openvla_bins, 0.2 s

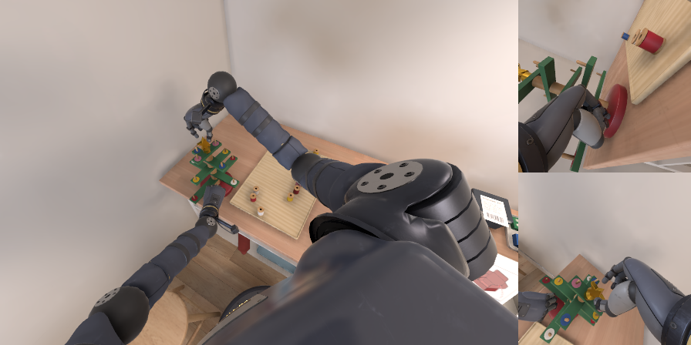R -192 -122 679, 1 59 81, -92 -31 24, 19, tips 15 23 124, 15 71 126, 6 44 75, -10 41 66, -21 39 59. L -184 94 858, -32 2 95, -36 92 -14, 0, tips 21 -44 80, 17 -50 125, 6 -43 74, -10 -40 66, -22 -39 60. Base. Head -40 54. Camera 781, 0 -59 -81

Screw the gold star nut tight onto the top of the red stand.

128 128 128 128 84 65 50 128 128 128 128 128 128 128 128 128 128 128 128 128 128 128 128 128 128 128 128 128 0 128 128 128 128 128 128 128 128 128 128 128 128 128 128 128 128 128 128 128 128
